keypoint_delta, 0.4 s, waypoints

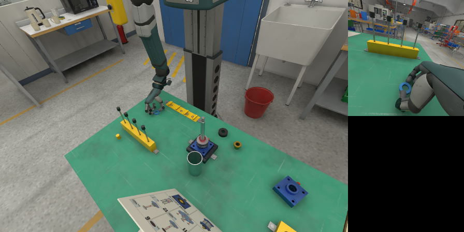R -167 645 644, 21 88 -43, -90 0 -44, 15, tips 18 25 107, 17 67 108, 6 44 66. Base. Camera 645, -8 72 69, 99 11 0

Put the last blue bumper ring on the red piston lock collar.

R501482498487500493514500506t500502499i501495498m500501499 B500500500
